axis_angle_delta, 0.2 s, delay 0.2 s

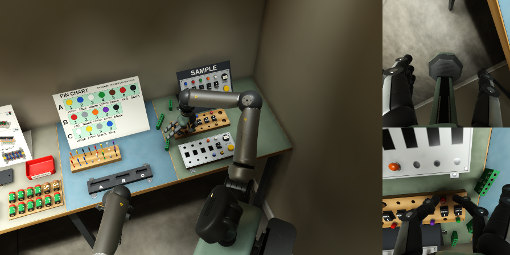R 432 -542 921, 2 3 -100, 76 65 4, 25, tips 0 -22 145, 23 103 129, 0 20 147, -23 102 130. L 484 21 947, 0 0 -100, 0 -100 0, 126, tips 0 76 145, 23 -74 147, 0 -74 147, -23 -74 147. Base. Camera 4 425 2385, 23 -55 -80, -92 -38 0

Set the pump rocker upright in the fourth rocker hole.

right position: 6.5 -2.8 -1.6; rotation: -0.41 -0.90 0.11 0.5; gripper: 2.5; thumb: 0.0 0.0 0.0; index: 0.0 0.0 0.0; middle: 0.0 0.0 0.0; ring: 0.0 0.1 -0.1
left position: 0.0 0.0 0.0; rotation: -0.96 0.25 -0.14 0.1
base: 0.0 0.0 0.0
